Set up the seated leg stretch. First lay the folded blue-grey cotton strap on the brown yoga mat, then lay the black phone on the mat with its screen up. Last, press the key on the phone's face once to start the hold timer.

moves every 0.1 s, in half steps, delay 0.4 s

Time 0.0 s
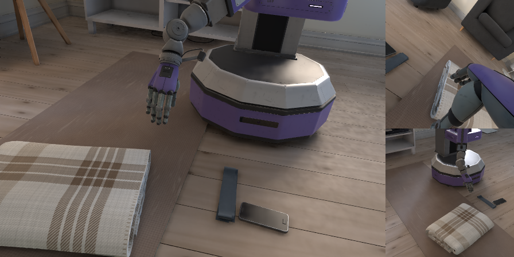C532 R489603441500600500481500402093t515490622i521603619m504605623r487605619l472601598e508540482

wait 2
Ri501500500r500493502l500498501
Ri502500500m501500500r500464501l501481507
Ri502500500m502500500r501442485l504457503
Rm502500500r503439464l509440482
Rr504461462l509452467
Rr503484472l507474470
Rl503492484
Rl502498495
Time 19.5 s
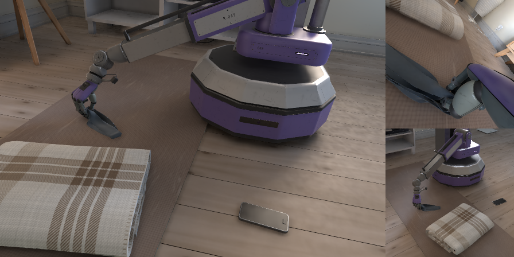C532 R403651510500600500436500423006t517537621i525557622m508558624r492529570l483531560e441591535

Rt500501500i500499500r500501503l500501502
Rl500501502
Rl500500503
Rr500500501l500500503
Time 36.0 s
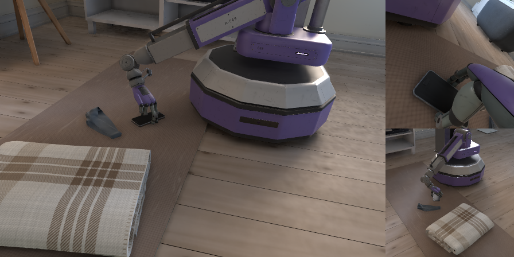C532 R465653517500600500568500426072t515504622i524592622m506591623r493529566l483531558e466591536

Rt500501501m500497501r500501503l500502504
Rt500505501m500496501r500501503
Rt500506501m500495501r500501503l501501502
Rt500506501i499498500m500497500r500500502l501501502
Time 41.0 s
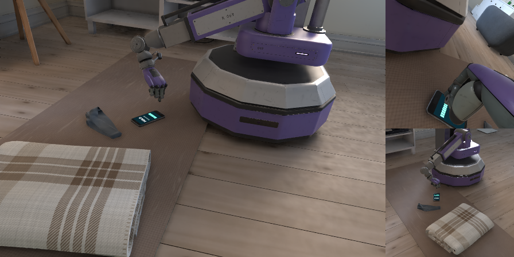C532 R474632528500600500568500427000t522545580i518550619m506537587r491532578l480532571e476572545

hold
hold
hold
Rt499500502i500503501
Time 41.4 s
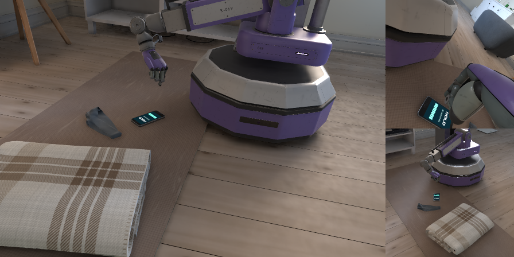C532 R474617528500600500568500426000t522545580i518550619m506537587r491532578l480532571e477560544

Rt498497515i499514503m500504507r500501505l500500501
Rt496479535i500531504m499519525r498509524l499503513
Rt495458538i501541501m498547534r496538542l495520530
Rt495449526i503537497m498554527r497563536l490552531
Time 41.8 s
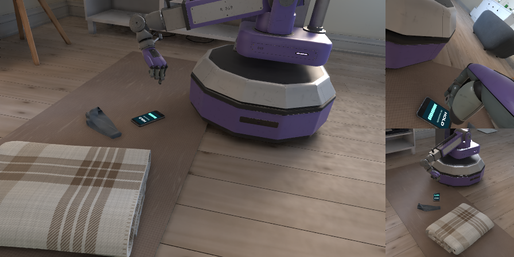C532 R474617527500600500568500427000t521545580i518550619m506537587r491532578l480532571e477560544

Rt497462509i504521497m499542512r498562517l492563514
Ri503512497m500522502l496543501
Rm500514499r500516497l501518495
Rr500506498l502506497
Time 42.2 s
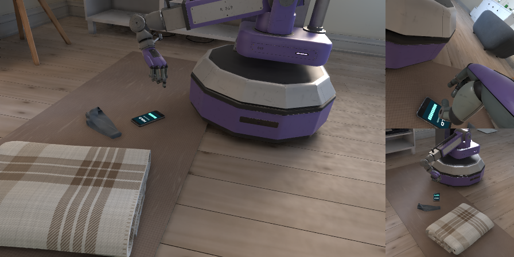C532 R474617527500600500568500427060t516509621i518592622m504577622r488565619l475552601e477560544

Rm500506499l501505497
Rl500504498
hold
hold
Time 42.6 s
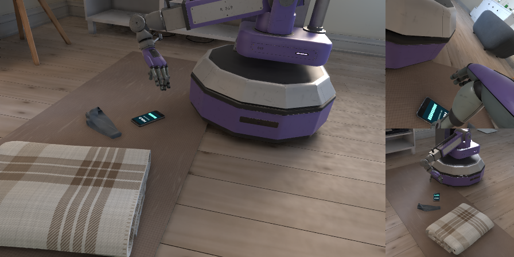C532 R474617527500600500568500427093t515490622i521603619m504603623r487604620l472596601e477560544

hold
hold
hold
hold
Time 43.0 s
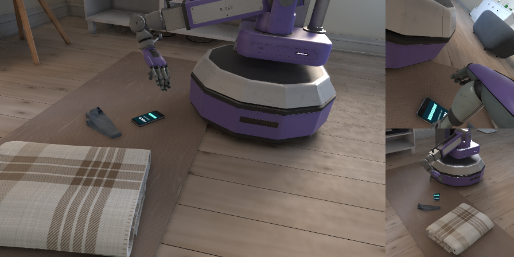C532 R474617527500600500568500427093t515490622i521603619m504605623r487606619l472600599e477560544

hold
hold
hold
hold
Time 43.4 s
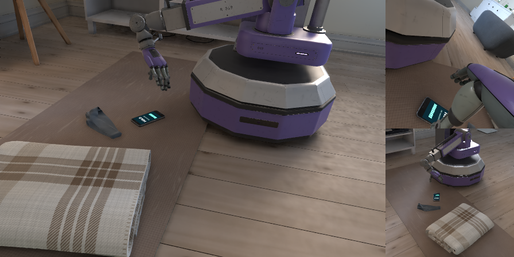C532 R474617527500600500568500427093t515490622i521603619m504605623r487606619l472600599e477560544

hold
hold
hold
hold
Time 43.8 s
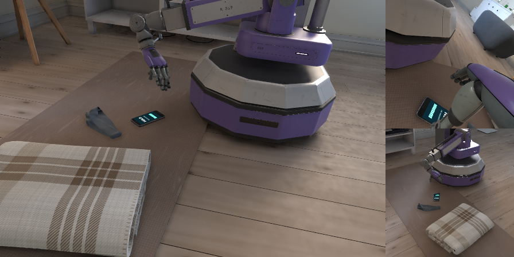C532 R474617527500600500568500427093t515490622i521603619m504605623r487606619l472600599e477560544

done
